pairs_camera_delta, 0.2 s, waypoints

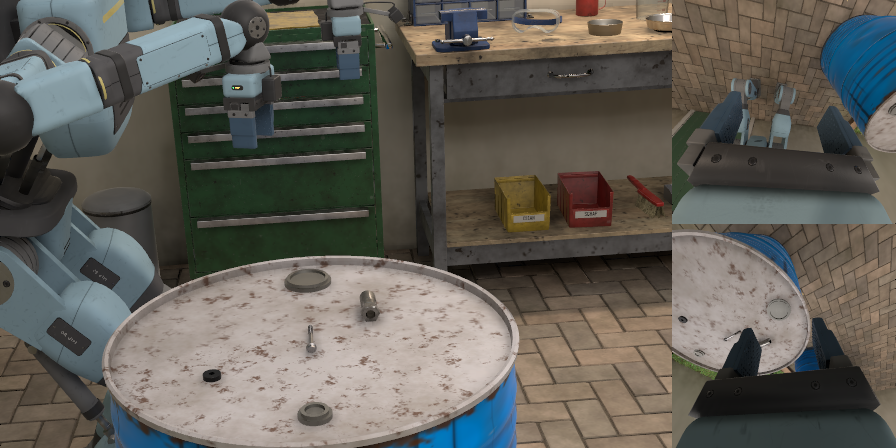R -131 -143 1686, 5 93 35, 29 -35 89, 64. L 23 -307 2078, 6 94 35, 5 34 -94, 94. Camera 1559, -6 -94 -35

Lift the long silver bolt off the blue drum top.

R: position x=+15 y=+41 z=-31 rotation rx=+0.4 ry=+11.4 rz=+3.8 grip=-8 | L: position x=+0 y=+0 z=+0
